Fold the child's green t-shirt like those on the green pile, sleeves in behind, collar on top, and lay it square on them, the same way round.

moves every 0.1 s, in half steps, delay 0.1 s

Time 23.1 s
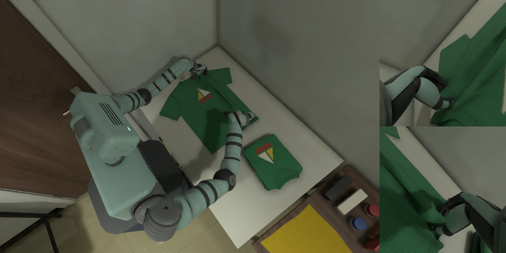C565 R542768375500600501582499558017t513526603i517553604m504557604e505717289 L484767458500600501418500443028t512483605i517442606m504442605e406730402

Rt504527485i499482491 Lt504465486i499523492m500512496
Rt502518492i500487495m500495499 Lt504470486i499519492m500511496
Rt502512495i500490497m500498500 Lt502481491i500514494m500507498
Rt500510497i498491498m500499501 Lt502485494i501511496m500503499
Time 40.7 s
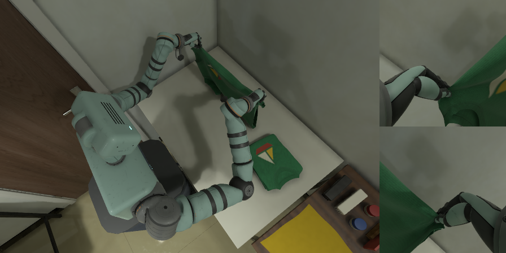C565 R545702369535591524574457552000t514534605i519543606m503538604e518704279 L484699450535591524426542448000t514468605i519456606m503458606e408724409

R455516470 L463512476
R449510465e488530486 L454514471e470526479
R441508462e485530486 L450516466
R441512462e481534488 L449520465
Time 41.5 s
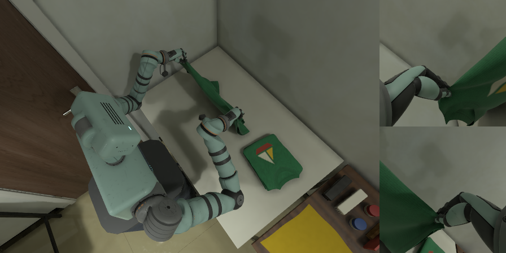C565 R522712355535590525574457552000t514534605i519543606m503538604e511720272 L464710437535591524426542448000t514468605i519456606m503458606e391736399

R452556467e473538466 L453556469
R453560469e474534462 L453560469
R453562469e477530462 L455562470
R455558470e477526464 L457560471
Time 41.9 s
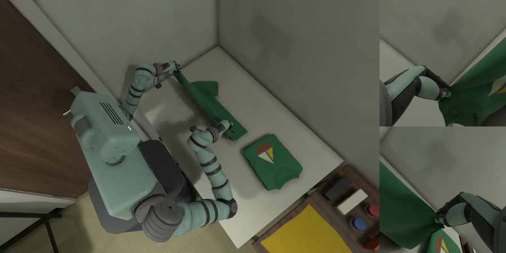C565 R512725348535590524574457552000t514534605i519543606m503538604e505729265 L454723431535591524426542448000t514468605i519456606m503458606e377744384

R457554471e477524467 L458554472
R460550474e479520468 L460552474
R461550475e479518471 L461552475
R463546476e481514472 L464546477
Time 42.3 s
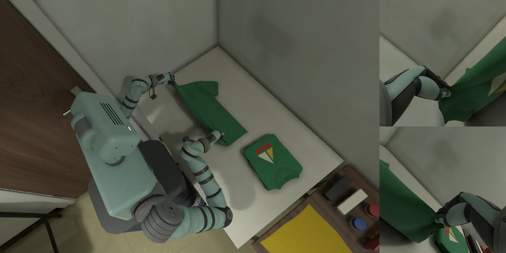C565 R501739341535590524574457552000t514534605i519543606m503538604e498736255 L443738424535591524426542448000t514468605i519456606m503458606e363747363

R464542477e483512474 L466544479
R469540478e484510478 L470542479e451482459
R474536482e488508480 L474538482i494539470e446476475
R477532484e487508485 L474534485e458480475
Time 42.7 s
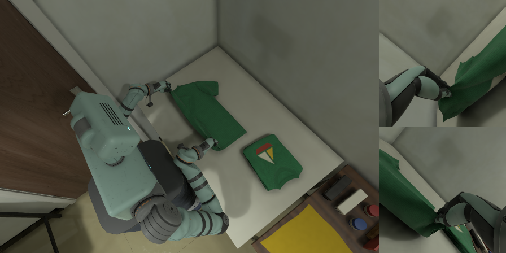C565 R494749337535591524574457552000t514534605i519543606m503538604e495738250 L437748420535591524426542448000t514468605i519456606m503458606e352743354

R480526487e490506487 L479526488e475488473
R487514490e495504493 L489514491e490494484
Re498500499 Le497498495
hold
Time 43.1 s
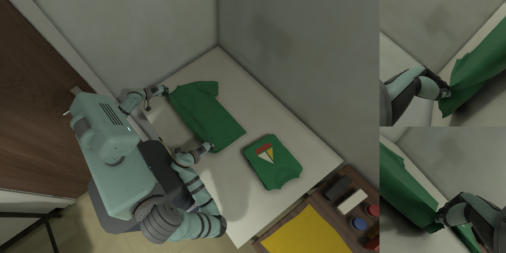C565 R492753335535591524574458552000t514534605i519543606m503538604e493739248 L434752418535591524425542448000t514468605i519456606m503458606e349742350

Ri493462470
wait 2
R500496500
hold
R500496500
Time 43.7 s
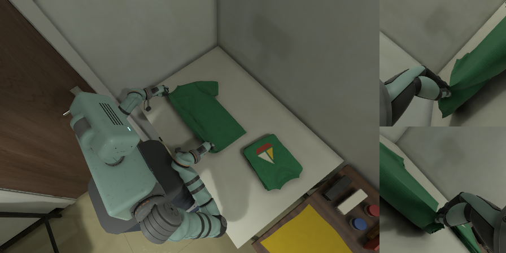C565 R492753336535591524574458552000t514534605i519543606m503538604e493739248 L434752419535591524425542448000t514468605i519456606m503458606e349742350

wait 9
Li494539470
hold
Ri493462470
R497498498 L497498498
R492504494 L494504495
R487510490 L489510491
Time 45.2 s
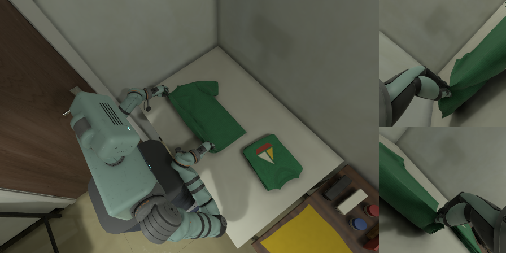C565 R491753335535591524574458552000t514534605i519543606m503538604e493739248 L433753418535591524425542448000t514468605i519456606m503458606e348741349

R484514488499500502500 L483516489
R483518486 L481518488500500503500
R481520488 L481522488
R481522488500500503500 L483524489e473482492
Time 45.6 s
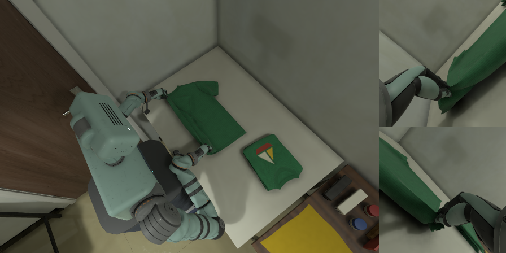C565 R488758333534591523575459552000t514534605i519543606m503538604e491740245 L430758416533591524425541448000t514468605i519456606m503458606e345739345

R484524488 L483522489e469478501
R486522489 L485522490e477484497
R486518492 L489520491e487490495
R492514494t509550456i493463471m502483488 L491514493t510448455i494538471m502520486
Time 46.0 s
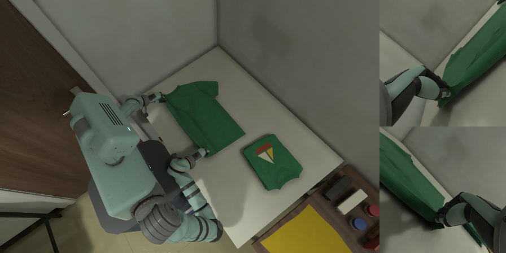C565 R484763331533591523575460552000t514534605i519543606m503538604e489741243 L427763414533591524425541448000t514468605i519456606m503458606e340735344

R495508496t505539473i496474483m501492493 L494506495t506460473i496527483m501511492
Rt501511493i498498496m500509499 Lt501488493i499503496m500494498
Rt499488499i499516500m500518500 Lt499511499i499485500m500484499
Rt499483500i499515499m500520501 Lt499514500i499485499m499484500
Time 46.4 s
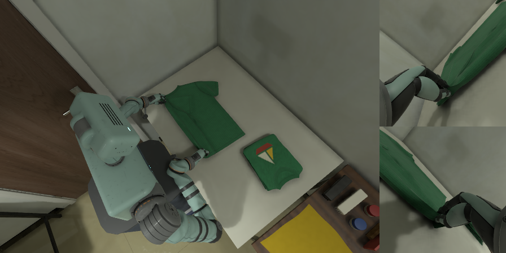C565 R484765331533591523575460552000t514535603i518548605m503547603e489741243 L426764414533591524425541448003t513467603i518452605m504451604e339735344

Rt499481501i500514499m500516501 Lt499517500i499485499m499488500
Rt499491501i500505500m500506501 Lt500508500i500495499m500496500
Rt500498501m500500501 Lt500502500
Ri500498501 Li500502501
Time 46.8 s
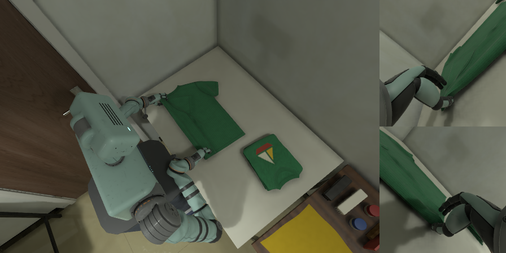C565 R484765331533592523575460552030t513518604i518560605m503561605e489741243 L426764414533591524425541448029t513481604i518440605m503440605e339735344

Rt500502500
Ri500499500
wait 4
L500498500
hold
L500498500
hold
hold
R500486497500502500500e501500506 L498486499499500502500
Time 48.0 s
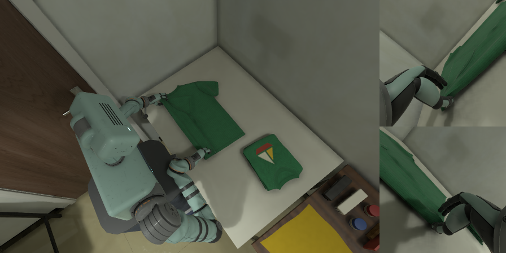C565 R484765331533592523575460552026t513520604i518559605m503559606e489741243 L426765414533591524425541448027t513481604i517441605m504440605e339735344

R500476497499502502500 L498476499498500503500
R498472499498502503500 L500470500496502505500
R498470499496504505500 L500468500496502505500
R500468500495504503500 L500468500496502505500
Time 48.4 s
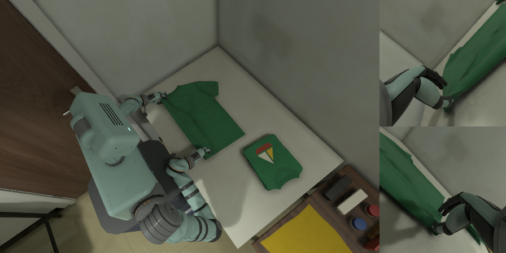C565 R484760330531592522577462552026t513520604i518559605m503559606e487742244 L426760414531593522423538448027t513481604i517441605m504440605e339735347

R502470501496502505500 L503468500495504506500
R508472503497502508500 L513470503494502508500
R518474509493502509500e498502522 L528470509493500509500
R534476521491500511500 L552470518493500512500
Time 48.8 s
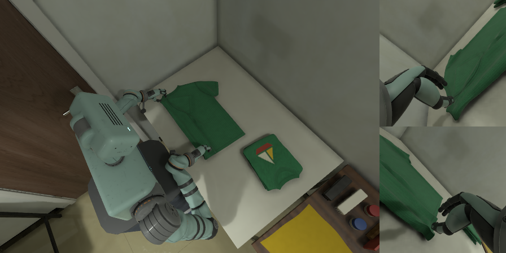C565 R484755331528594518579467551026t513520604i518559605m503559606e484744246 L427755414527595518421532448027t513481604i517441605m504440605e339735353

R548476530493500512500 L571472525493500512500
R554484532494500511500 L579480529491500511500
R551490532493500509500e528484532 L580488527493500509500
R548494530494500508500 L578492523495500509500
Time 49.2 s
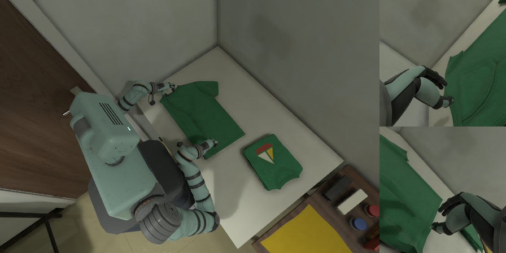C565 R494751337519597512582477553026t513520604i518559605m503559606e487743253 L441750420519598511419522446027t513481604i517441605m504440605e354741372

R546498529497500508500 L577494522495500509500e591508553
R547500527497500508500 L580498522497500508500e592504544
R549502528497500508500 L582500521497500508500e589498539
R548504530497500508500 L580500522495500506500e586492537
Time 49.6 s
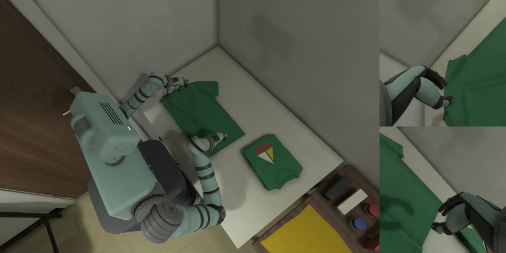C565 R506751345512599507583486554026t513520604i518559605m503559606e495737261 L461750426511599507417513445027t513481604i517441605m504440605e379743387

R546504529497500508500 L578500520495500506500e582488531
R545504527497500508500 L575502521495502506500
R542504525495500506500 L571504520496502505500
R538506522496500505500 L564504519496500505500
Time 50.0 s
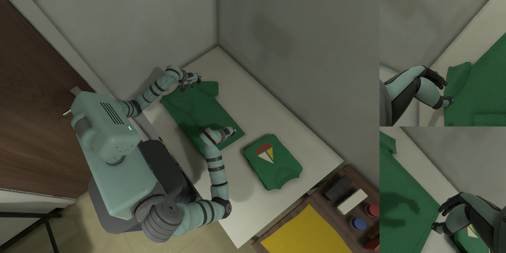C565 R516753351506600503584494554026t513520604i518559605m503559606e500732267 L479751431505600503416506445027t513481604i517441605m504440605e397739394

R537506521499500504500 L558506520498500503500
R534508519499500504500 L552510518499500502500
R530510516 L546512516500500503500
R526512515499500502500 L542514515
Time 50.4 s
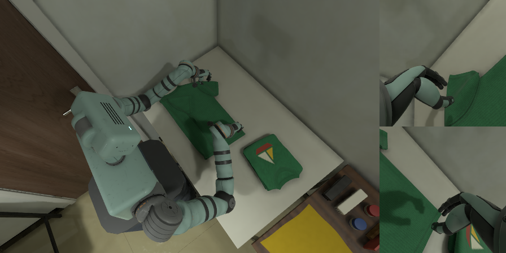C565 R525755357502600501584498554026t513520604i518559605m503559606e503728270 L492753436501600500416501445027t513481604i517441605m504440605e409734397

R525512514e515482514 L537514514500500500500
R521510512 L531514512499500502500
R518508509500500500500 L527512508
R509504505 L515504504
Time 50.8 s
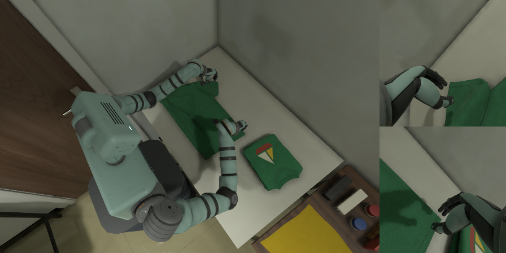C565 R529758360501600500584499554026t513520604i518559605m503559606e505726273 L499757439499600500416499445027t513481604i517441605m504440605e414731398

hold
hold
hold
hold
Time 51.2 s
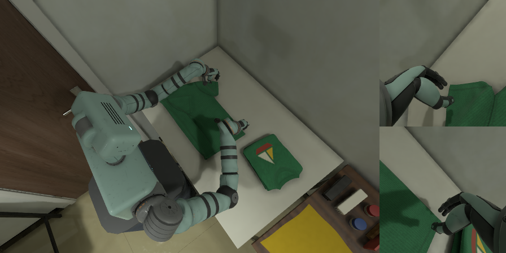C565 R531759361501600500584499554026t513520604i518559605m503559606e506725273 L501758440500600500416500445027t513481604i517441605m504440605e416730398

hold
R500504497 L500506497
R498510499 L500514497
R497516498 L498518496
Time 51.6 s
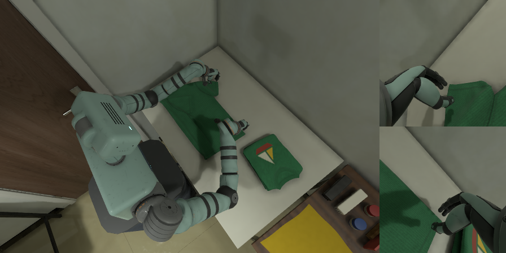C565 R531760360501600500584499554026t513520604i518559605m503559606e506726273 L501759440500600500416500445027t513481604i517441605m504440605e416730398

R498520496499500502500 L498522496
R500520497 L498524496
R500520497502498501500 L500522497
R498518499 L500520497
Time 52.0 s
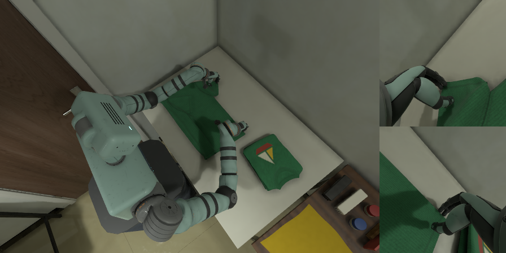C565 R531766360500600500584500555026t513520604i518559605m503559606e505727273 L501766439500600500416500445027t513481604i517441605m504440605e415731397

R500512497i500499500m500499500 L498516496t500498500i500501500m500502500
R498504496t501509498i500494499m500496499 L498506496t501491498i500507498
R495502496t502523493i499485496m500492498 Lt503472490i500519493m500509497
R497502498t505538481i499474489m500486494 L497504498t506457476i499530486m500515494
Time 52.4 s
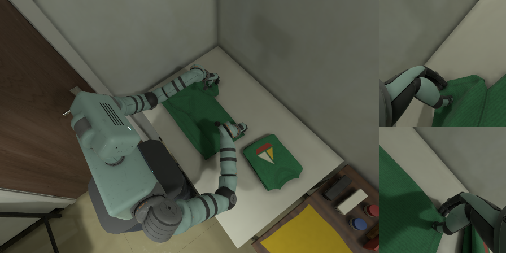C565 R530768360500600500584500555013t513528603i517552604m503555604e504727272 L501768439500600500416500445011t514470602i518449603m504444604e415732397

R498500499t507542469i499470482m501482491 L497502498t507459470i499529483m500517493
R497498498t505532477i499476486m501487495 L495498496t506466473
R495498496t505528480i499476487m500491497 L495498496t506467475i498527485m501507498
R495498496t505526482i499477488 L495498496t505469478i499526487m501505499
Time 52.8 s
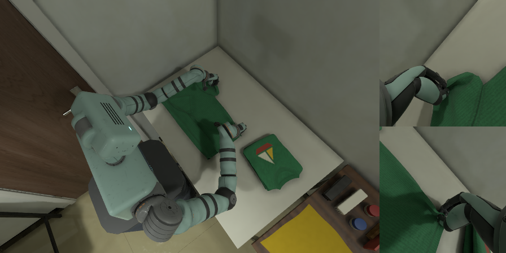C565 R530768360500600500584500555000t514539599i518549603m504547602e504728272 L501768439500600500416500445000t514463600i518452603m503456600e414732396

Rt504525484i498477488 Lt504472481i499524488m501504499
R498498496t504523487i499478490m501492497 L495500496t503474484i499522489m500504499
R497498495t504524486i499477489m501491497 Lt502478489i499519492m500503500
R495500496 L495500496t502480490i499518493m500502500
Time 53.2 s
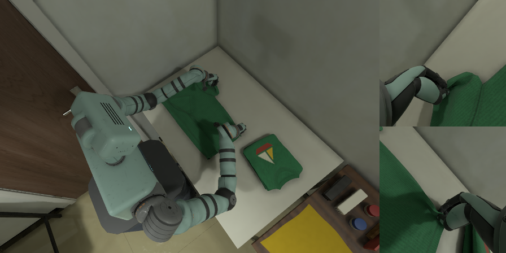C565 R529768359500600500584500555000t514540600i518549605m504547603e504728271 L500768438500600500416500445000t514464601i517452604m504457601e414733396

R495500496t504527482i498474486m500489495 L494500495t503475486i499522490m500504499
Rt504526483i499474487 L494502495t504471482i498524488m500506497
R497500498t505530478i498471484m501487494 L495502496t505467478i497527485m501508496
R495500496t508536468i498466477m501484491 Lt508461467i497533478m501512494
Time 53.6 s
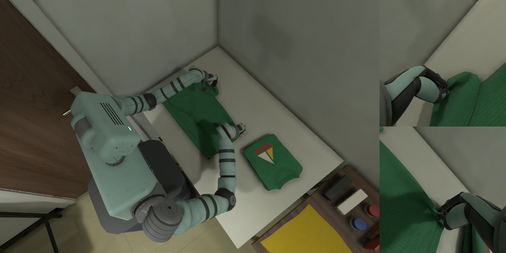C565 R529768359500600500584500555000t513539601i518548605m502545603e504728271 L499767438500600500416500445000t514463602i518454605m504457602e413733396

Rt508538467i498465476 L495502496t508460465i497534476m501513493
Rt508538466 Lt508459464
Ri497465475m501485491 Li496535475m501513492
R498502499t508538466i497464475m501484490 Lt509460464m501513492
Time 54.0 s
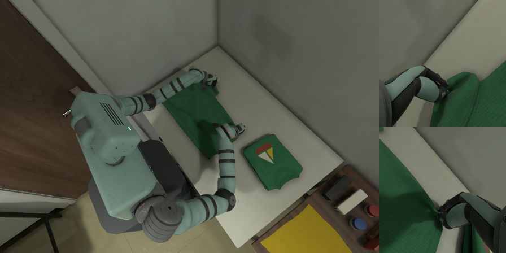C565 R528768359500600500584500555000t514540601i518548605m504544604e503728271 L499767437500600500416500445000t513461601i518454605m503459602e413733396

hold
Rt508538465 Li496536474
Ri496463474
L498504499
Rm501484490
hold
L498502499
R498496499 L497492498500500500500
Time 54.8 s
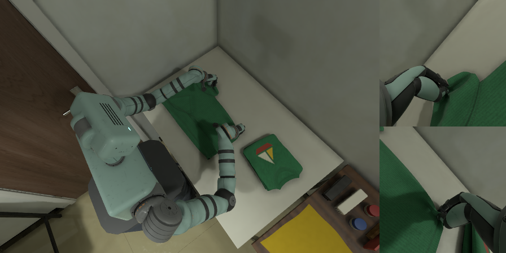C565 R528768359500600501584500555000t515541601i519549605m504544604e503728271 L499767437500600500416500445000t514461601i519454605m504459602e413733396

R498490499500500500500 L497480498501500498500
R498486499501500498500 L492466497502500497500t508460463
R498480496501500496500 L489458494502500497500
R497478495502500494500 L487456490502500497500
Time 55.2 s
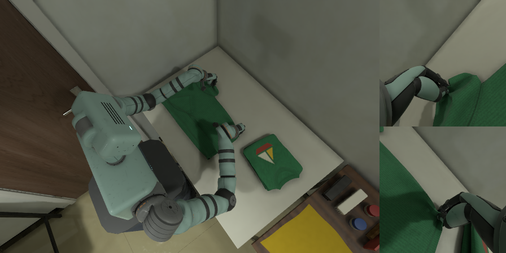C565 R528766359501600501584499555000t515541601i519549606m504543604e503729271 L498763437502600501416502445000t514460601i519454605m504459602e411734396

R497480495504500495500 L484456488502500497500
R495482496502500497500 L483456486501500496500
R494482495504500495500e504496495 L481456485502500494500
R491482495504500495500e503498492 L474456482504500495500
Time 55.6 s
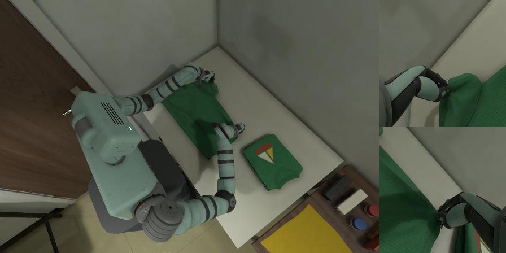C565 R528762358504600503584495555000t515541601i519549606m504543604e504729269 L495753435505600503417506445000t514460601i519454605m504459602e408735395

R489484491504500495500 L467458477504500495500
R489486491505500494500 L464464474504500495500
R489488491505500494500 L463470473504500495500
R487492490504500495500 L463478473504500495500
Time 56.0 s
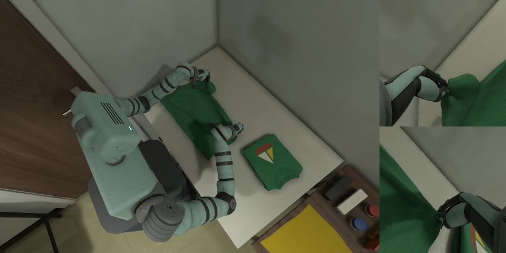C565 R526759357509599506583489554000t515541601i519549606m504543604e503730267 L488745430509599506417511445000t514460601i519454605m504459602e401738393

R487492490502500494500 L464484474502500494500
R489494491503500492500 L466488476502500494500
R488496493504500495500 L464492477504500495500
R488494493504500495500 L468494480504500495500
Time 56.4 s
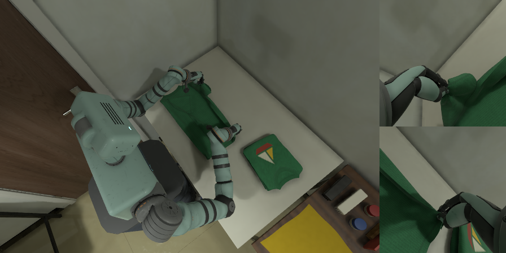C565 R523758355514599509583484554000t515541601i519549606m504543604e502732265 L480742425514599509418516446000t514460601i519454605m504459602e394742390

R491496493 L474496482502500497500
R495498493501500498500 L484498488501500498500
hold
hold
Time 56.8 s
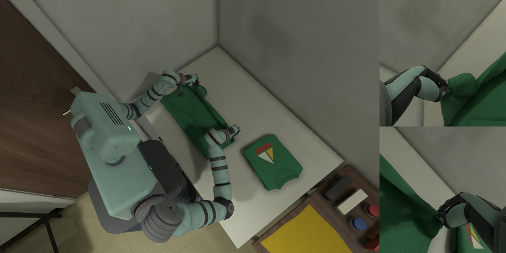C565 R522758354516598510582481553000t515541601i519549606m504543604e501732263 L475742422516598510418519446000t514460601i519454605m504459602e390743388

hold
R498496499
hold
hold
hold
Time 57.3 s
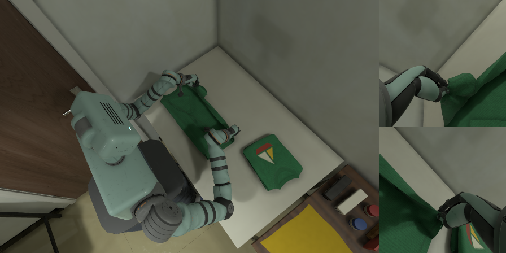C565 R522758354515598510582482554000t515541601i519549606m504543604e501732264 L476742422516598510418519446000t514460601i519454605m504459602e390743388

R497498498501500498500 L491498493501502498500
R494498495504500495500 L481502488504502495500
R491498493505500494500 L477504484505500494500
R491498493505500494500 L475506483504500495500
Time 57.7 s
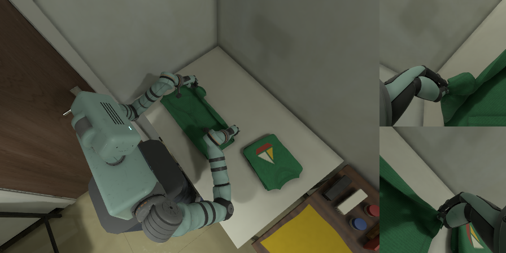C565 R521758354518598512582479553000t515541601i519549606m504543604e501733263 L473743421518598512418522447000t514460601i519454605m504459602e387743386

R492498491503500492500 L474510482502500494500
R492500491503500492500 L471514482503500492500
R489500491506500492500 L471514482506500492500
R489500491506500492500 L469516481506500492500
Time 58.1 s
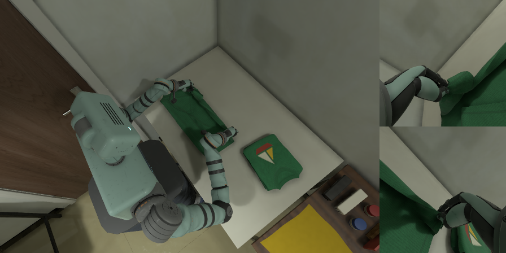C565 R519758353524596516580472552000t515541601i519549606m504543604e499734260 L467746417524596515420528448000t514460601i519454605m504459602e375745379

R492502491506500492500 L469520481506500492500
R492502491505500491500e501500488 L472524481505500491500
R491504493505500491500 L474526482505502491500
R492506494506500492500t507538465 L472528483506502492500
